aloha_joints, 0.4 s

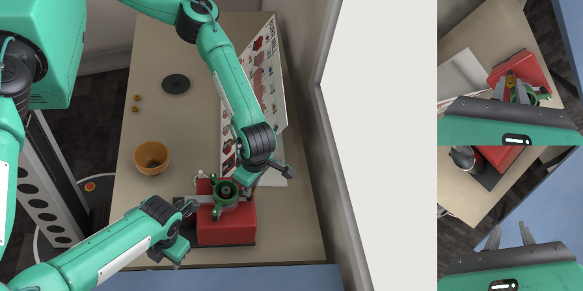R joints 66 83 -104 127 -118 63 -3, 352 -406 922, 0 -1 -100, 81 -58 0, 41. L joints 72 -16 -99 52 -101 77 -150, 566 -219 929, -1 0 -100, -66 -75 0, 22. Torso joints 781. Base. Camera 457 -802 1887, 2 61 -79, 100 -3 0
[1.261, -0.287, -1.722, 0.912, -1.771, 1.343, -2.616, 0.20, 1.145, 1.442, -1.812, 2.212, -2.062, 1.097, -0.051, 0.37, 0.781, 0.000, 0.000, 0.000]

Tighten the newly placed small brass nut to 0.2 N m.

[1.256, -0.280, -1.713, 0.922, -1.778, 1.341, -2.452, 0.30, 1.145, 1.442, -1.812, 2.213, -2.063, 1.098, -0.050, 0.37, 0.781, 0.000, 0.000, 0.000]
